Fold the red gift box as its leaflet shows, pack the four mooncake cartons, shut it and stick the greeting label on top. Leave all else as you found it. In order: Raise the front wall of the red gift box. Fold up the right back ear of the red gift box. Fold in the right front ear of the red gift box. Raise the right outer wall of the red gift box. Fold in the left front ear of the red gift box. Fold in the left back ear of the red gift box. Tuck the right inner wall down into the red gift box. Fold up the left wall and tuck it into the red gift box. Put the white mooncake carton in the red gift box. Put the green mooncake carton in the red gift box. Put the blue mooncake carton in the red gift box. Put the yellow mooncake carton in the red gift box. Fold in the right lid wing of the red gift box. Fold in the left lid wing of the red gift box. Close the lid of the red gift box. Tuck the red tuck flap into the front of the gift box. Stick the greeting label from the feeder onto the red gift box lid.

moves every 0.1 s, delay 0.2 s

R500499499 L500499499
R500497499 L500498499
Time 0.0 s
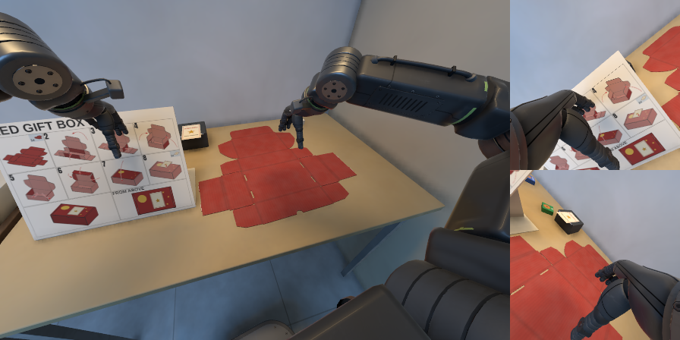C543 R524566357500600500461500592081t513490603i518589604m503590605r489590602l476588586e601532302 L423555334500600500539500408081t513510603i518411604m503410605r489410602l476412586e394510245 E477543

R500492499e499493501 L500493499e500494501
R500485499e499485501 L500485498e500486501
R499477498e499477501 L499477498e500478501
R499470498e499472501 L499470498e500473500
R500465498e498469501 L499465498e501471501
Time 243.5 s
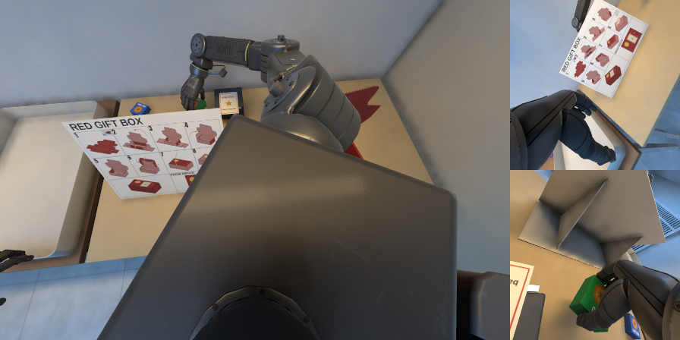C568 R441640375484599501451493413053t513506604i518571605m503571605r490571602l477568592e515579355 L373606231476597504483500401067t513501604i518421605m503421605r489420602l477421590e417579147 E434568

R500467499e498469501 L500467499e499470501
R501469499e498471500 L500469499e499471501
R501470499e498472500 L500471499e499471501
R501470499e498472500 L501471499e499472501
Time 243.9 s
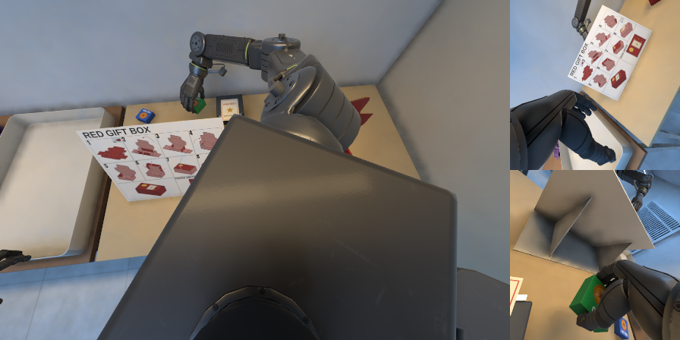C568 R441638375484599501451493413053t513506604i518571605m503571605r490571602l477568592e515579356 L373604231476597504483500401067t513501604i518421605m503421605r489420602l477421590e417579147 E434568

R501474499e497473499 L501474499e500473501
R501480499e495477498 L501480499e501477501
hold
hold
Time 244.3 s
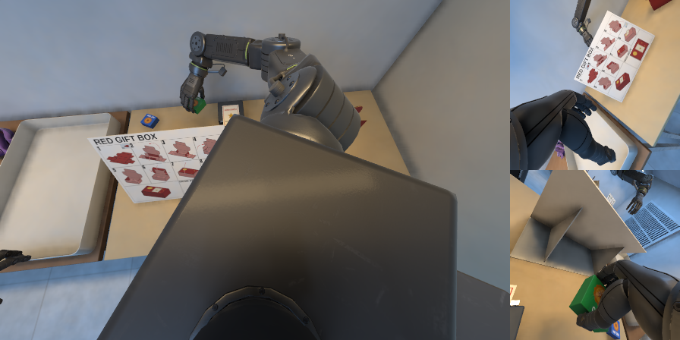C568 R441639375484599501451493413053t513506604i518571605m503571605r490571602l477568592e515579356 L373605231476597504483500401067t513501604i518421605m503421605r489420602l477421590e417579147 E434568

hold
hold
hold
R501495499 L501495499
R501487499e498490500 L501488499e499490501
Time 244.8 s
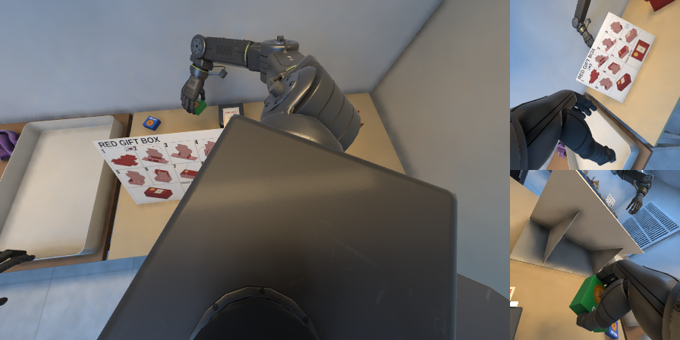C568 R441641375484599501451493413053t513506604i518571605m503571605r490571602l477568592e514578355 L373606231476597504483500401067t513501604i518421605m503421605r489420602l477421590e418578147 E434568

R501478499e498480500 L501479499e499480501
R501471499e498473500 L501472499e499472501
R501470498e498471500 L501470498e499471501
R501473498e497473500 L501473498e500473501
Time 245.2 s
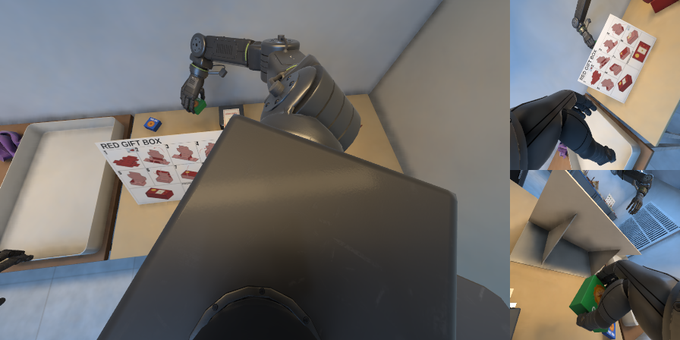C568 R441640375484599501451493413053t513506604i518571605m503571605r490571602l477568592e515579355 L373605231476597504483500401067t513501604i518421605m503421605r489420602l477421590e417579147 E434568

R501481499 L501481499e500481501
hold
hold
R500497499 L501499499
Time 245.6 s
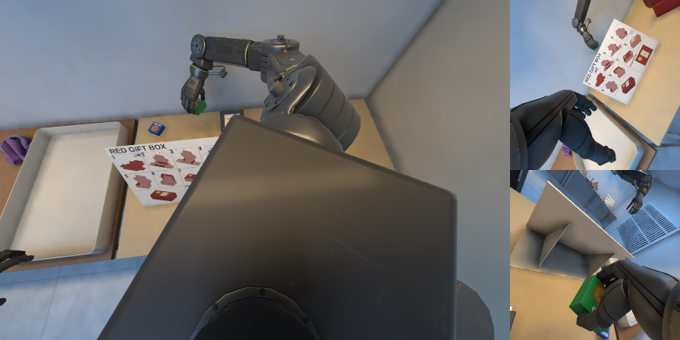C568 R441640375484599501451493413053t513506604i518571605m503571605r490571602l477568592e514579355 L373606231476597504483500401067t513501604i518421605m503421605r489420602l477421590e417578147 E434568

hold
hold
hold
B500500499
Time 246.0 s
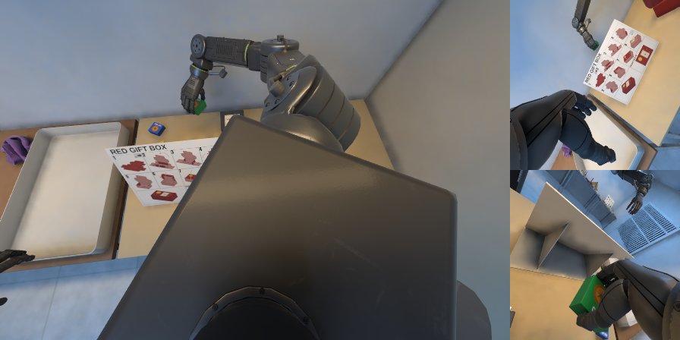C568 R441640375484599501451493413053t513506604i518571605m503571605r490571602l477568592e515578355 L373606231476597504483500401067t513501604i518421605m503421605r489420602l477421590e418578147 E434568

B500502492
R501499499 B500505478
B500509463
B500512451
B500515442
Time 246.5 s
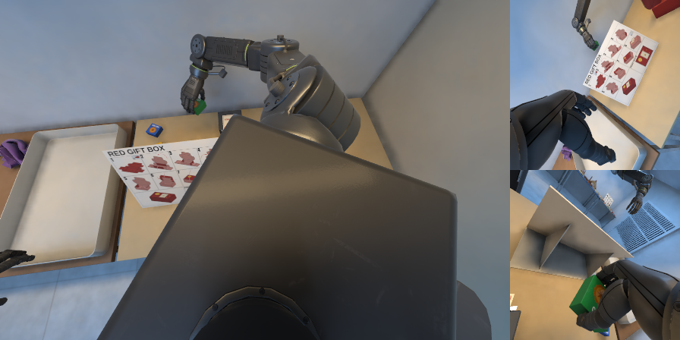C568 R441640375484599501451493413053t513506604i518571605m503571605r490571602l477568592e514578355 L373606231476597504483500401067t513501604i518421605m503421605r489420602l477421590e418578146 E434568

B500517434
B500517429
B500517427
B500517430
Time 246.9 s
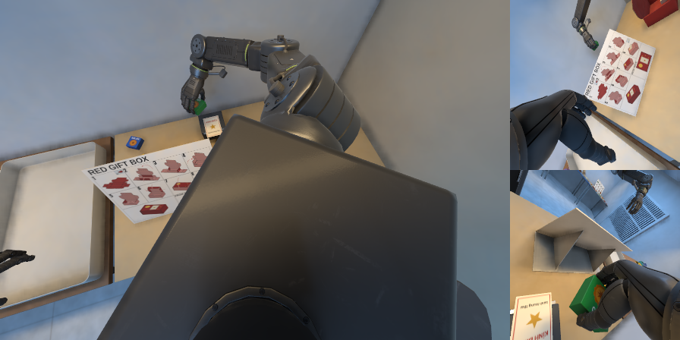C568 R441640375484599501451493413053t513506604i518571605m503571605r490571602l477568592e514578355 L373606231476597504483500401067t513501604i518421605m503421605r489420602l477421590e417578147 E434568

B500516435
B500514443
B500512453
B500509466
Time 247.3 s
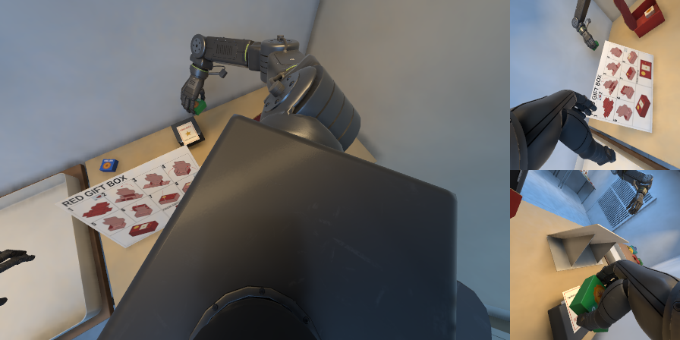C568 R441640375484599501451493413053t513506604i518571605m503571605r490571602l477568592e514578355 L373606231476597504483500401067t513501604i518421605m503421605r489420602l477421590e417578147 E434568

B500505480
hold
hold
hold
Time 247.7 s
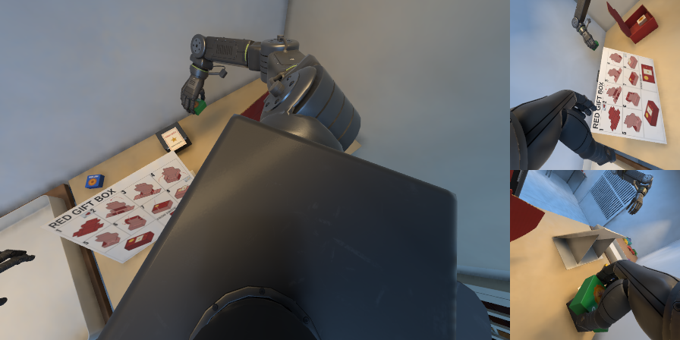C568 R441640375484599501451493413053t513506604i518571605m503571605r490571602l477568592e515578356 L373606231476597504483500401067t513501604i518421605m503421605r489420602l477421590e418578147 E434568

hold
hold
hold
Re498495502
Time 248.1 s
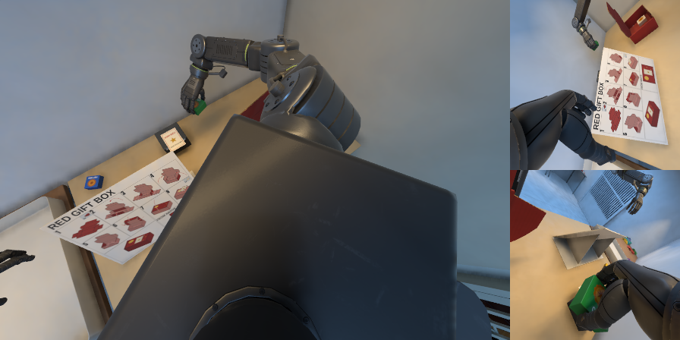C568 R441640375484599501451493413053t513506604i518571605m503571605r490571602l477568592e515578355 L373606231476597504483500401067t513501604i518421605m503421605r489420602l477421590e417578147 E434568

Re497488505
Re496483507
Re495481508
Re495481507
Re495481506
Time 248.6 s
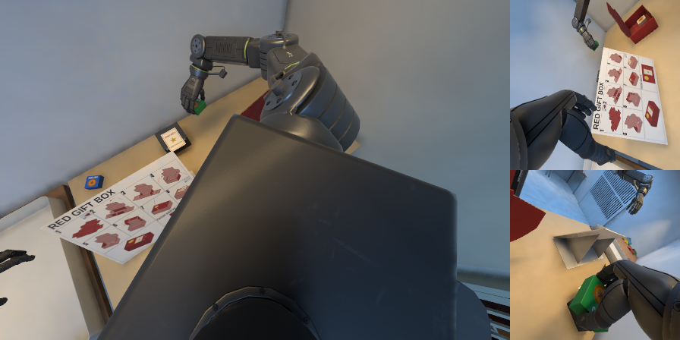C568 R441640375484599501451493413053t513506604i518571605m503571605r490571602l477568592e514575356 L373606231476597504483500401067t513501604i518421605m503421605r489420602l477421590e418578147 E434568

Re492482506
Re492482505
Re492484504
hold
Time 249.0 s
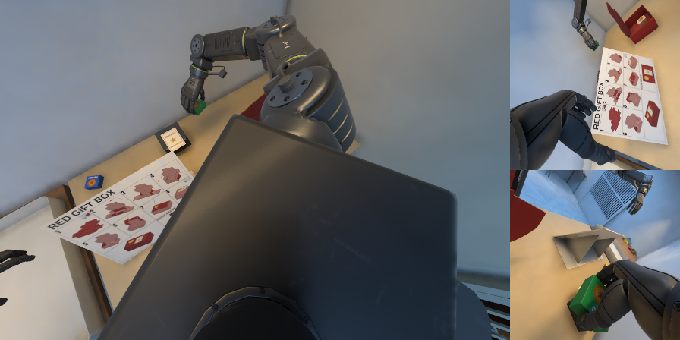C568 R441640375484599501451493413053t513506604i518571605m503571605r490571602l477568592e513569359 L373606231476597504483500401067t513501604i518421605m503421605r489420602l477421590e418578147 E434568

hold
hold
hold
hold
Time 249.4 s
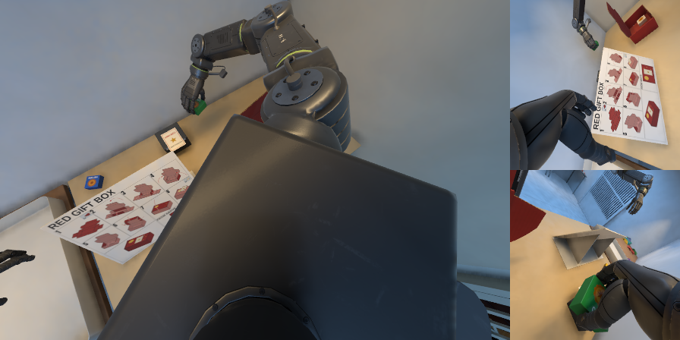C568 R441640375484599501451493413053t513506604i518571605m503571605r490571602l477568592e512565360 L373606231476597504483500401067t513501604i518421605m503421605r489420602l477421590e418578147 E434568

hold
L500499500 B499499501
R501499499500501500500 L498499500500501500500 B498498503
R502499499 L497499502 B497496505
R503499499500502500500m501493499r499496500 L495499503500502500500 B496494507
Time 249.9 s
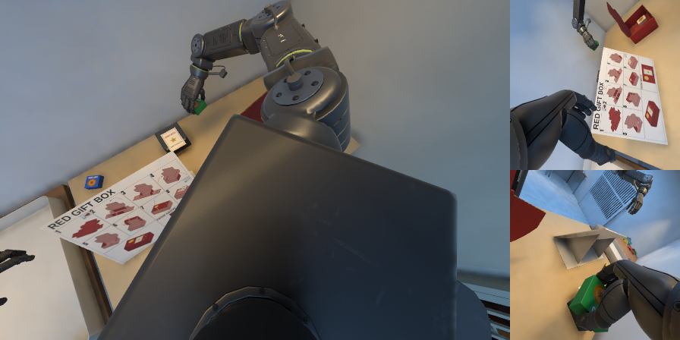C568 R441640375484599501451493413053t513506604i518571605m503571605r490571602l477568592e512565360 L373606231476597504483500401067t513501604i518421605m503421605r489420602l477421590e418578147 E434568

R504499499500502500500 L492499505500502500500 B495493509
R504499499500503500500 L490499506500503500500 B494491511
R504499499500503500500 L488500507500503501500 B494490512
R504499499500504500500 L487500508500503501500 B493489513
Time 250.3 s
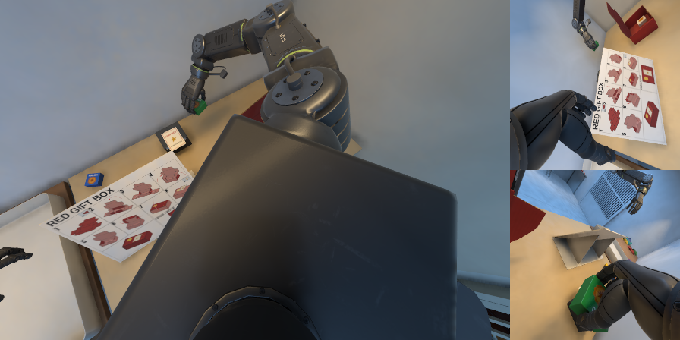C568 R442640375484599501449493414053t513506604i518571605m504571605r489571602l477568592e512565360 L371606233476597504481500402067t513501604i518421605m503421605r489420602l477421590e416578149 E434568

R504499498500504500500 L485499509500504501500 B492488514
R505499498500504500500 L485499509500504500500 B491487516
R506498498500504501500 L485499510500504500500 B491487516
R505498498500504501500 L485499510500504500500 B491487516
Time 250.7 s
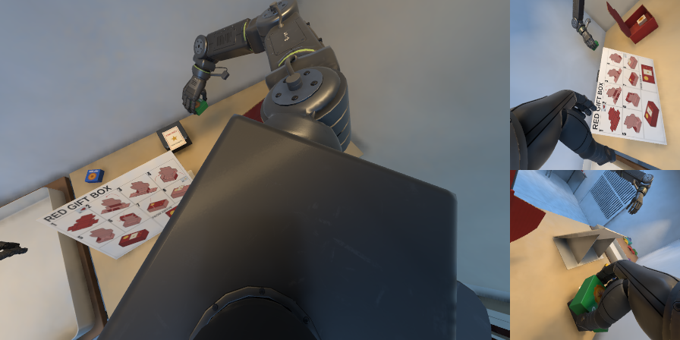C568 R443640375485599502446493416053t513506604i518571605m504571605r489571603l477568592e515564360 L366606236476597505477499403067t513501604i518421605m503421605r489420602l477421590e413579154 E434568

R505499498500504500500 L484499510500504501500 B492487516
R504499498500504500500 L484499510500504501500 B492487516
R504499498500504500500 L485500510501504501500 B492488515
R504499498500504500500 L487499510501504500500 B492489513
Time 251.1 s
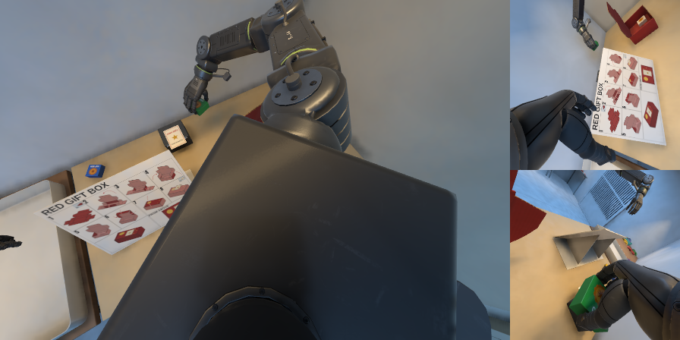C568 R444640375484599502442493419053t513506604i518571605m504571605r489571603l477568592e517563360 L360606239477597506472499404067t513501604i518421605m503421605r489420602l477421590e409579160 E434568

R504499497500503500500 L489499508500503500500 B493490512
R504499498500503500500 L490499506500503500500 B494491511
R503499498500503500500 L491500506 B495493509
L492500504500502501500 B496494507
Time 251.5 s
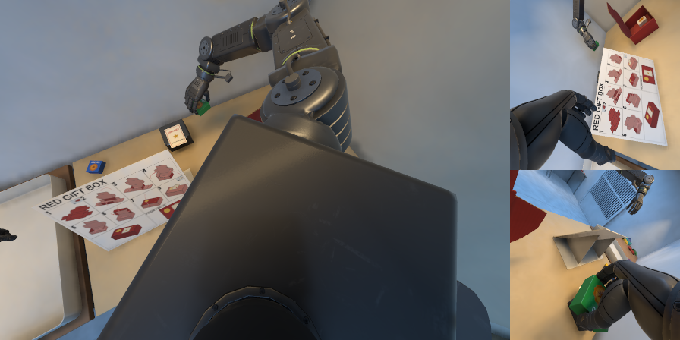C568 R445640374484599503439493421053t513506604i518571605m504571605r489571603l477568592e519562360 L356606243477597507468500405067t513501604i518421605m503421605r489420602l477421590e407579166 E434568

R501498498 L494500503 B497496505
B499498503
L499499500500501500500
hold
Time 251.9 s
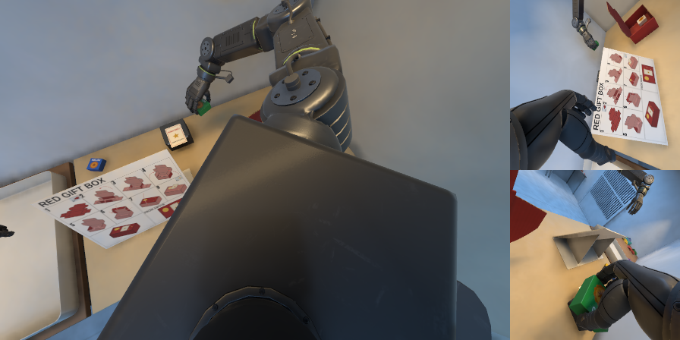C568 R446640374485599503437493423053t513506604i518571605m504571605r489571603l477568592e520562360 L353606244477597508466499406067t513501604i518421605m503421605r489420602l477421590e406578170 E434568

L500499499
hold
hold
R507495478500501500500
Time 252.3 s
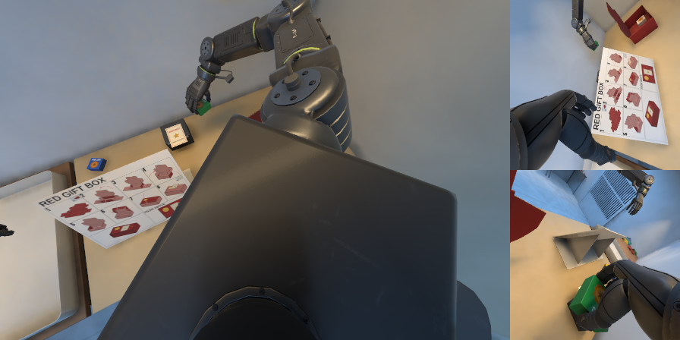C568 R446640374485599503437493423053t513506604i518571605m504571605r489571603l477568592e521562360 L353606245477597508466499406067t513501604i518421605m503421605r489420602l477421590e406578171 E434568

R513492457
R518490440500502500500
R521489432500503500500t499522497m500493499r501496499
R522488429
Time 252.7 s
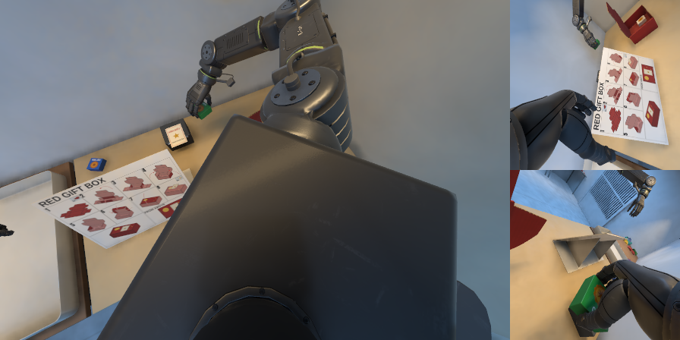C568 R448639367485599504436493423053t513506604i518571605m504571605r489571603l477568592e525560360 L353606245477597508466499406067t513501604i518421605m503421605r489420602l477421590e406578171 E434568

R522488429499503500500
R521489429
R521489429499503500500
R521489429
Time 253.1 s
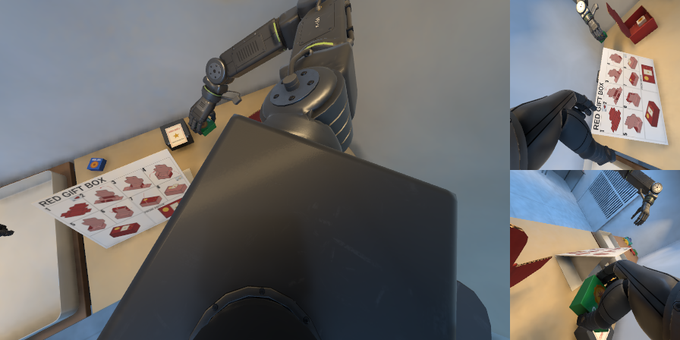C568 R454636345485599505433494426053t512506604i518571605m504571605r490571602l477568592e535554359 L353606245477597508466499406067t513501604i518421605m503421605r489420602l477421590e405578171 E434568

R522490429499503501500
R525493430
R529498432499503501500
R535507439499503500500
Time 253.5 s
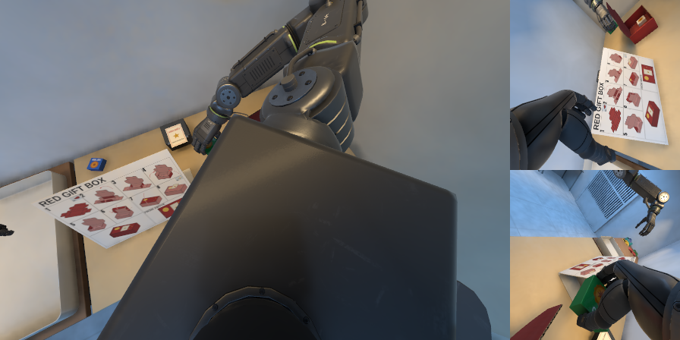C568 R461633323486599506431494428053t512506604i518571605m504571605r490571602l477568592e541551358 L353606245477597508466499406067t513501604i518421605m503421605r489420602l477421590e406578171 E434568

R541517447499503501500
R547526456499503501500
R551532463499503501500
R553536468
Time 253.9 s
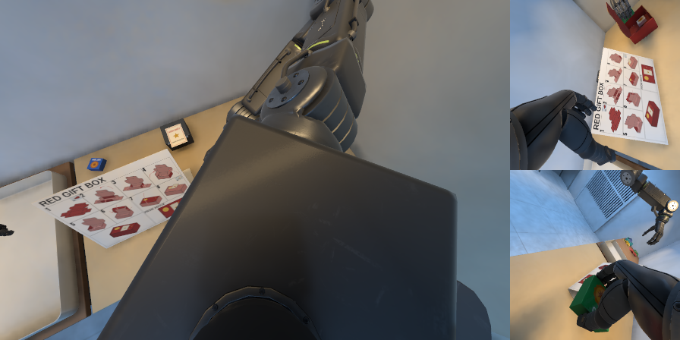C568 R471636306486599506429494430053t512506604i518571605m504571605r490571602l477568592e543552357 L353606245477597508466499406067t513501604i518421605m503421605r489420602l477421590e405578172 E434568

R554538473499502500500
R553541485499503500500
R550542500499503500500t501523498
R542540522499503501500
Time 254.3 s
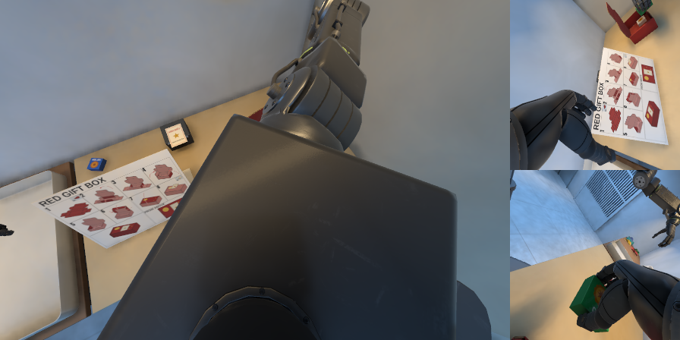C568 R489649295486599506427494432053t512506604i518571605m504571605r490571602l477568592e542558357 L353606245477597508466499406067t513501604i518421605m503421605r489420602l477421590e405578171 E434568

R534537540500503500500
R526534553
R521532558500502499500
R516534554500502499500e494506501
